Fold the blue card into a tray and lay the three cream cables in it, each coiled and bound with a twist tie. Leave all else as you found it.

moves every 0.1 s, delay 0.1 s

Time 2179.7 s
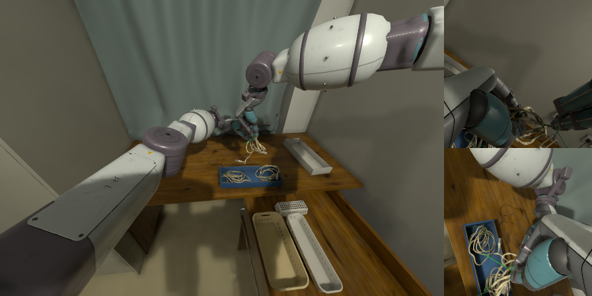C535 R534578389542590489444535575000t520551654i525564655m509556579e614495307 L533594402540523411408504460000t523449651i530433653m506433651e458564336 E500536

hold
L502500500
R502500501 L502500500
L501500500
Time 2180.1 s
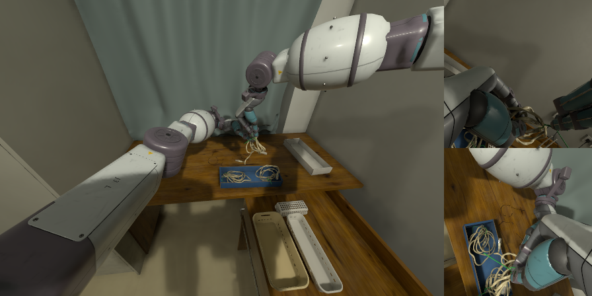C535 R534578389542590489444535575000t520551654i525564655m509556579e614495307 L534595402540523411408504460000t523449651i530433653m506433651e458564336 E500536

hold
hold
hold
hold
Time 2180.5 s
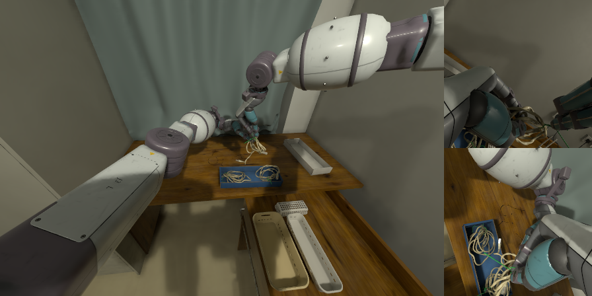C535 R534578389542590489444535575000t520551654i525564655m509556579e614495307 L534595402540523411408504460000t523449651i530433653m506433651e459564335 E500536

R502500501502507501500 L500501502500497499500
R503499501504513502500 L499500501499493498500
R503499501506517503500 L497499500499491498500
R502499500506516503500 L496498499500491498500
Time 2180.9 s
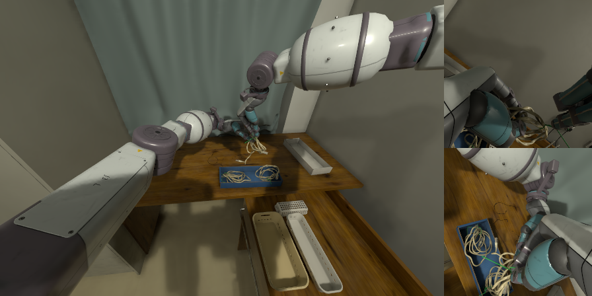C535 R535578389538592487453531583000t520551654i525564655m509556579e614495306 L534595402545521413411505455000t523449651i530433653m506433651e451563336 E500536

R502499500504510502500e500495497
L500499501500497499500
L502500501
R502501501 L500501501500499500500
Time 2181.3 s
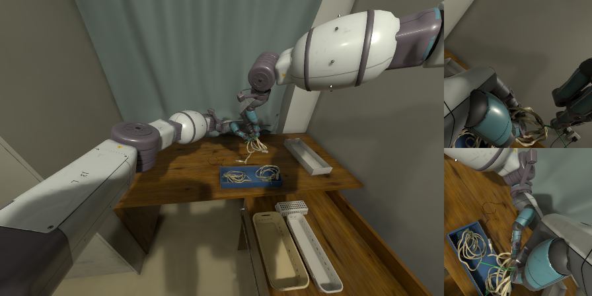C535 R535578390534593487463526589000t520551654i525564655m509556579e615493305 L534594402551521417414507449000t523449651i530433653m506433651e439560337 E500536

hold
hold
hold
hold
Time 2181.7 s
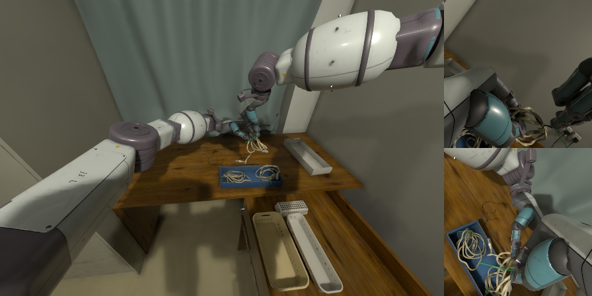C535 R535578390534593487463526589000t520551654i525564655m509556579e615493305 L534594402552521417415507449000t523449651i530433653m506433651e438560337 E500536

R500501499 L500500500
R499501499 L499500500
hold
hold
